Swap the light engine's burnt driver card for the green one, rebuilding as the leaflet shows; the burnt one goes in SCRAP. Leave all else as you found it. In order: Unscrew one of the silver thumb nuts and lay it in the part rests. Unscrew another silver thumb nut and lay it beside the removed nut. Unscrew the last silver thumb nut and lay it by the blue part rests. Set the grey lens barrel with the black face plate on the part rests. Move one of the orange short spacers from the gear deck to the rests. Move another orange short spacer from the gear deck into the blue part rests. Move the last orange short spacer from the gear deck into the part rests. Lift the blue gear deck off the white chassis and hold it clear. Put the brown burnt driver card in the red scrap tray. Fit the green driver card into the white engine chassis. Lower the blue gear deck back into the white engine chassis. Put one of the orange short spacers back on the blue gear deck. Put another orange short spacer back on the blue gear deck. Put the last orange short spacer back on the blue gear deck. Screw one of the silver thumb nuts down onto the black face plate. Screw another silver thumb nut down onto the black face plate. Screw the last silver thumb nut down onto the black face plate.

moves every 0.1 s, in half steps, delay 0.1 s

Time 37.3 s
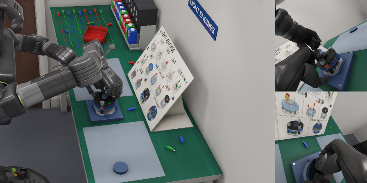C537 R496792623500600500575500434008t515531624i515564625m506543564r491540558l478540552e472721563 L480798631545584471430554547029t515484624i515423626m506456574r490460566l479461560e398794718

R498500499500604500500t500497500m500500504r500499502l500500502e505566555
R497498497500604500500m500500506l500500503
R498500494500602500500m500500507r499501505l500499503e490528546 Li500504499
R499498496500590500500m500500505r499500504l501499505e478492548
R499498498499568498500m500500504e467466546
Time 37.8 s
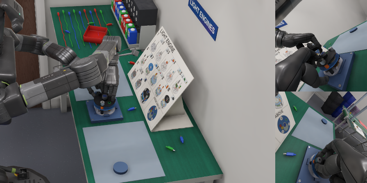C537 R496793623500600500495500400011t515528624i516565625m507543570r490540562l478540555e471732576 L480798631545584471430554547029t515484624i515423625m506456574r490460566l479461560e398794718

R498498499500550500500i499500500r500500502l501500504e461458546
R499496498500542500500r500500502l500500502e458458551
R501496498502540501500m500501501r500500502e461474548 Le500500500
R501498498502530501500e475492536 Li500504500
R501496498
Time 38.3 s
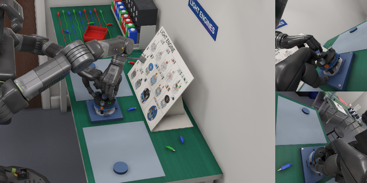C537 R496793623500600500454500411011t515528624i515566625m507543574r490540565l479539560e462723588 L480798631545584471430554547029t515484624i515423625m506456574r490460566l479461560e398794717

R499498496500504500500
hold
Li501504500
Li501504501
Rt500501500
R498498499t500505500i501495500
hold
Rt500505500i501495500
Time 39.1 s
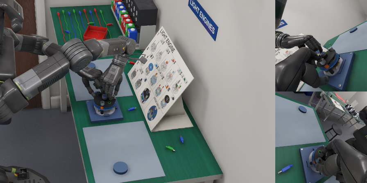C537 R496792623500600500451500413010t515529624i515565625m507544574r490540566l479539560e460723590 L480798631545584471430554547029t515484624i515423626m506456574r490460566l479461560e398794718

Rt500501500i500499500 Li501503499
R498500499t500505498i500495498
Rt501509497i501491497m500500497r500501498l500500498
R497500497500476500500t501512496i502489496r500500497l501500497e504496493
R497500497500436500500t501511497m500500497r500500497e510484475
R497500497500406500500t500507498i501493498m500500497r500500497l501501497e519480455 Li500504500
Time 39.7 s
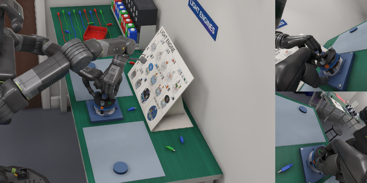C537 R496793623500600500455500411005t515533624i516561625m507544572r490540564l479539558e460723590 L480798631545584471430554547029t515484624i515423625m506456574r490460566l479461560e398794717

R497498497500396500500m500500497r500500497e531490440
R499500498500394500500t499509497i501492498m500500497r500500497l500500498e540506429
R499498498502396499500t499510497i501491497m500500497r500500497l500500498e543516424
R499498498502396499500t499510497i502490497m500500497l500500498 Le501498502
R499498498500396500500i502489497m500500497r500501498l500501498e522494430
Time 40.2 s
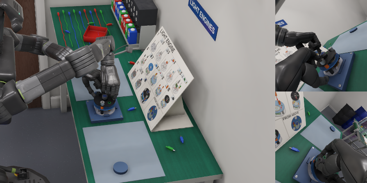C537 R496793623500600500539500408005t516533624i515561625m507544568r490540559l479540554e468721574 L480798631545584471430554547029t515484624i515424625m506456574r490460566l479461560e398794717

R498496501499396498500m500500497r500501498l500501498
R498500499502398499500m500500497
R498498499502422499500
R498498499500460500500m500501499r499501499l500501499
Li500503500
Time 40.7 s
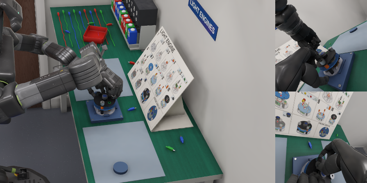C537 R496793623500600500595500468004t516534624i516562626m507544563r490541557l478541552e472719556 L480798631545584471430554547029t515484624i515424625m506456574r490460566l479461560e398793718

R498498501500500500500
Rt500508498r500502499
Rt500506498i501492497r500501500
Rt500502499i500497499
R499498498501512502500t500499500i500501500r500499500
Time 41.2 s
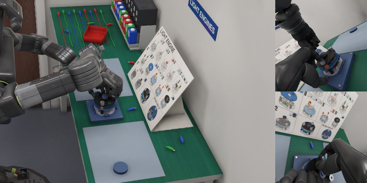C537 R496793623501600500596499474005t515534624i515562625m507545563r490543556l478542551e472719555 L480798631545584471430554547029t515484624i515423625m506456574r490460566l479461560e398793718

R499498498501546502500t500498500i500501500r500499500
R499498498500582500500t500498500i500501500e492512569 Li501503499
R498498499500604500500t500498500i500502500
R499498498500606500500i500502500
R499498498500606500500r500500501l500500501e503560557
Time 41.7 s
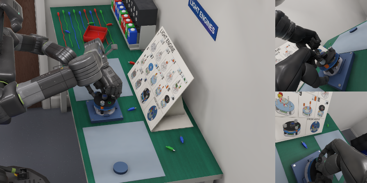C537 R496793623500600501568501426009t515531624i515565626m507545563r490542556l478542551e471721565 L480798631545584471430554547029t515484624i515422625m506456574r490460566l479461560e398794718

R499498496500604500500t500498500m500499505r500500503l500499501 Li500504500
R499500496498604501500m500499506r500499504l501498505e494546547
R499498496498598501500t500498501m500499504r500499507l500499503e483512550
R498500499498578501500m499498504l501498504e473486545
R498498499500558500500m499499504r500500504l501499504e463460546
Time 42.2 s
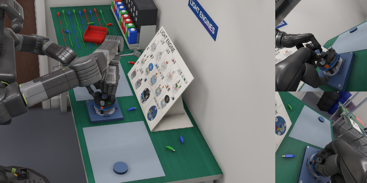C537 R496793623500600499487499401012t515529624i515566626m507544568r490540562l478540555e470731578 L480798631545584471430554547029t515484624i515423625m506456574r490460566l479461560e398794718

R498496499502546499500m500499504r500500502l501499504e458452549 Li501504501
R499496498502542499500m500500502r500500502l500500502e456464550 Le501502498
R501496498502536499500m500500502l500500501e468484542
R503498497501522502500m500501502l500500501 Li500504500
R501498498501508502500
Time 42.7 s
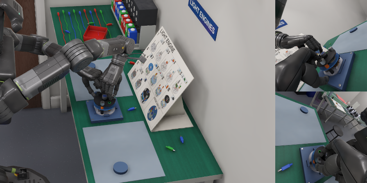C537 R496792623500600500452500412011t515528625i515566626m506542573r490540566l479539559e461723589 L480798631545584471430554547029t515484624i515423626m506456574r490460566l479461560e398794717

hold
Li500503499
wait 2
Rt500505500i500495500 L499504498
Rt500506500i500494500
Rt500506500i500494500
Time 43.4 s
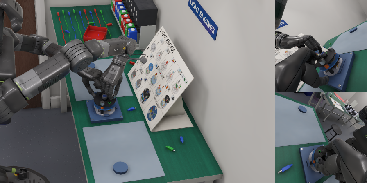C537 R496792623499600500451500413008t515531625i515564626m507543574r490540566l479539560e461724590 L480798631545584471430554547029t515484624i515423625m506456574r490460566l479461560e398794717

Rt500501500i500495500
R497500497t501505498i501494498
R497500497499492498500t501509497i502490497m500500498r500500497l500501498 Li501504500
R497500497499460498500t501513496i502488496m500500497l501500497e499484490
R497500497500424500500i502489496m500500497r500500497l501501497e509478466
R499500496501400502500m500500497r500500497l501501497e523482450
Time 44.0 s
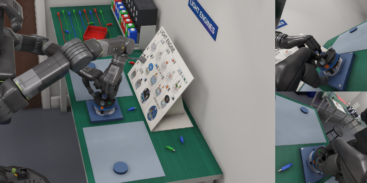C537 R496793623500600499459500409005t515532624i516560626m507543572r490540564l479539558e460722589 L480798631545584471430554547029t515484624i515423625m506456574r490460566l479461560e398794717

R499498496500394500500m500500497r500500497e534492435
R499498498502394499500m500500497r500500497l500500498e544510426
R499498498502396499500m500500497r500500497l500500498e544518419
R502498499501396498500
R500498500501394498500m500500497r500501497l500501498e520494430
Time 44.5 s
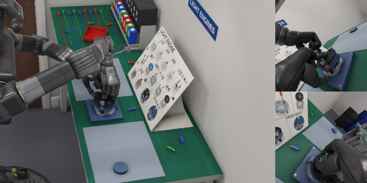C537 R496793623499600500545501411004t515533624i516561625m507544568r490540560l479540554e469721573 L480798631545584471430554547029t515484624i515424625m506456574r490460566l479461560e398794717

R500498500499394498500
R499498498500402500500m500500497l500501498
R498498499500436500500
Rt501507498i501491498m500501498r499501499l500501499 Li500503500
R498498501500496500500t500504499i500494499m500501500r499501500
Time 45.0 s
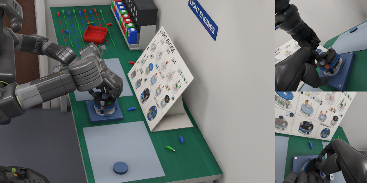C537 R496793623500600500596500472004t515534624i516561625m507544564r490541557l478541551e473719555 L480798631545584471430554547029t515484624i515424625m506456574r490460566l479461560e398794717

Rt500505499i501492498m500500501r500501501l500500501
Rt500506498i501490497
Rt500503499i501495498
Rt501500500i500501500m500500499r500500499l500500499
R499498498500524500500t500499500
R499498498500562500500t500498500i500502500e493504550
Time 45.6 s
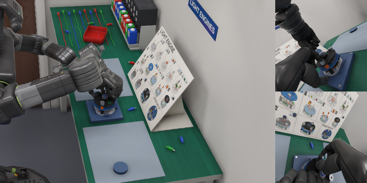C537 R496793623500600500596500474005t515534624i515563626m507544564r490542557l478542552e473719554 L480798631545584471430554547029t515484624i515423625m506456574r490460566l479461560e398794717

R499498498500592500500t500498500i500502500
R499498498500604500500t500497500i499503500 Li501503500
R499496498500606500500t500497500m500500502r500499502l501499502
R498498499500604500500t500497500i500501500m500499507r500497503l500499503e505566555
R498500499500604500500r500499506l501497504e502562551
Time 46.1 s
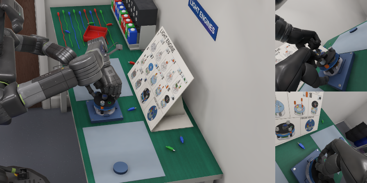C537 R496792623500600500555500417011t515530624i515567626m507544563r490542557l478541551e471724569 L480798631545584470430554547029t515484624i515423626m506456574r490460566l479461560e398794718

R499502496500606500500i500499499m499500504r500499504l501499505e490532553
R499500496500592500500m499500502r500500503e480498549 Li500503499
R499498496500568500500m500499503r500500502l500500503e469468546
R499498496500550500500r500500502e459454549
R499496498500544500500m500500502r500500502l500500502e456458552
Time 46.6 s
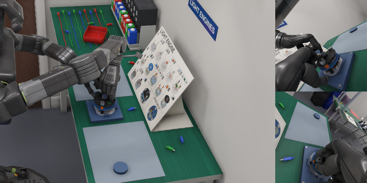C537 R496793623499600500478500403011t515528624i515566625m506543571r490540563l479539558e468729581 L480798631545584471430554547029t515484624i515423625m506456574r490460566l479461560e398794717

R499496498500542500500m500501502r500500502e461478548 Le500502500
R502496499502532501500e477496536
Rr500500501 Li501504500
hold
Li500504501
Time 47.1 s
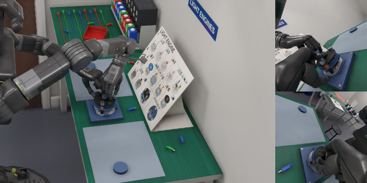C537 R497792623500600500450500413012t515528624i515566625m507543573r490540565l479539559e460723590 L480798631545584471430554547029t515484624i515423625m506456574r490460566l479461560e398794717

hold
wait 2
Rt500505500i500496500
R499498496
Ri501496500
Rt500499500i501496500 Li501503499
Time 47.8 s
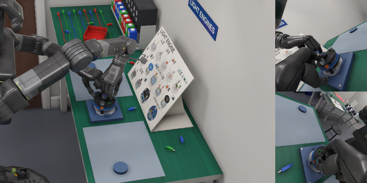C537 R496792623499600500451500413007t515531625i515563625m507543574r490540566l479539559e460723590 L480798631545584470430554547029t515484624i515423626m506456574r490460566l479461560e398794717

Rt500499500i500496500
R499500496499494498500t500502500i500499500
R497500497499460498500t501507498i501496498r500500499l500500499e503488489
R497500497499422498500t501510497i501493497m500500497r500500497l500500497e512480470
R497498497500400500500l501500497e526484445
R497498497500394500500i501493498m500500497r500500497e534494437
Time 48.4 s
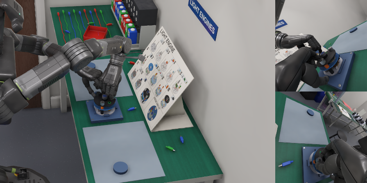C537 R496793623500600500474500403005t516532624i516561625m507543573r490540564l478539558e461721587 L480798631545584470430554547029t515484624i515423625m506456574r490460566l479461560e398794717

R499498496500394500500t499510497i501492498m500500497r500500497l501501498e544512426 Li500504500
R499496498500394500500t499511497i502491497m500500497l500500498e541516424
R499496498502396499500t498510497m500500497r500500497l500500498
R499498498501394498500m500500497r500500497l500500498e520492428
R499498498499394498500
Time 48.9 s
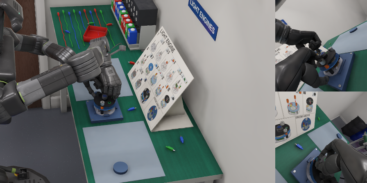C537 R496793623499600500561500420004t516533624i516561625m507543568r491540560l479540555e470721569 L480798631545584471430554547029t515484624i515423625m506456574r490460566l479461560e398794717

R498498499500402500500i501490497m500500497r499501498l500501498
R498496499500436500500 Li501504500
hold
Rm500501498r500501499l500501499
hold
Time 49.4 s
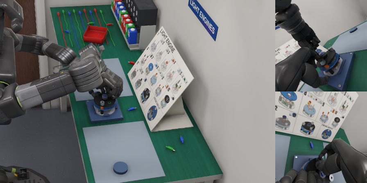C537 R496793623500600500597500474004t515534624i516562625m507543564r490541557l478541552e473719554 L480798631545584471430554547029t515484624i515424625m506456574r490460566l479461560e398794717

hold
Rt500504499i501494499
R499496498500506500500t501500500i500499500m500499501l500499500
R499496498500540500500t500499500i500501500 Li500504500
R499498498500578500500t500498500i500501500e493510564
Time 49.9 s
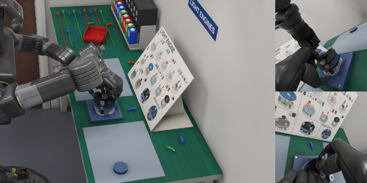C537 R496792623500600500595500470005t515533624i515563625m507544563r490541557l478541552e472719555 L480798631545584471430554547029t515484624i515423625m506456574r490460566l479461560e398794717

R498500499500598500500i500502500
R499498498500604500500t500499500
R498500499500604500500t500498500m500500501r500499501l501500501e502556560
R499498498500604500500m500500504r500498503l501499503e505568548
R499500496500604500500t500498500m500500506r500499506e497548549
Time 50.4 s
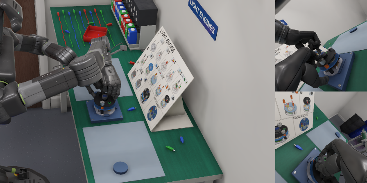C537 R496792623500600500541500409009t515530624i515565625m507543564r490541557l478541552e471726570 L480798631545584471430554547029t515484624i515423626m506456574r490460566l479461560e398794717

R501496496500600500500t500498500i500501500m499502505e483510550
R498498499500582500500m499500505l501498503e475486546
R498498499500562500500m499500505r500500502e465464547
R499498496500552500500r500500502l501499503e455452554
R499496498502548499500r500500502l500500502e451460555 Le502498499
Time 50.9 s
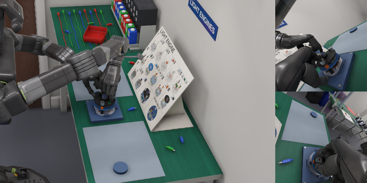C537 R496793623500600499470499405011t515528624i516566626m506543573r490540563l479538557e467728582 L480798631545584471430554547029t515484624i515423626m506456574r490460566l479461560e398794717

R500496500502534499500r500500502e466482541
R499498498
Rl500501501
Rr500501501
hold
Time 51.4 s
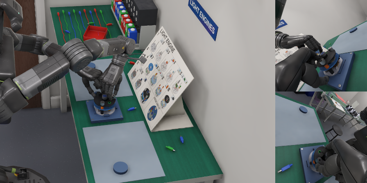C537 R496792623500600500452500412012t515528624i516566626m506543574r490540566l479539559e460723590 L480798631545584471430554547029t515484624i515423626m506456574r490460566l479461560e398794717

Rt500503501i500495500l500500501
R499498498
R499496498t500504500i500495500
Rt500506500i500494500
R499498498t500502499i500498499
Rt501506498i501494498m500500499r500500499l501500499
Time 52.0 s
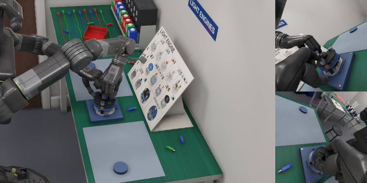C537 R496792623500600500453500412006t515531625i515561626m506543574r490541566l478539560e460723590 L480798631545584470430554547029t515484624i515423626m506456574r490460566l479461560e398794717

R499500498500484500500t501510496i502490496m500500497r500500497l501500497e502500493 Li501503499
R499498496500448500500t501512496i502488496e507486479
R499498496500414500500t501511497m500500497r500500497l501500497e520484459
R499498496500398500500m500500497r500500497l501500497e529488440
R499498498502394499500m500500497e539502431 Li500504500
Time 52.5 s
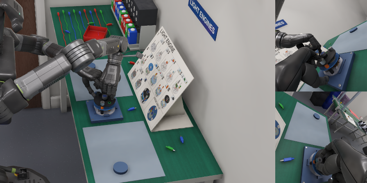C537 R496793623499600500490499400005t516532624i516560625m506544571r490540563l479539556e462721586 L480798631545584471430554547029t515484624i515423625m506456574r490460566l479461560e398794717

R499498498502396499500m500500497r500500497l500500498e541512424
R500498500501396498500m500500497r500500497l500500498
R500498500501396498500
R500496500499396498500t499511497m500500497r499501497l500501498
R499496498500394500500t499509498i501490497m500500497
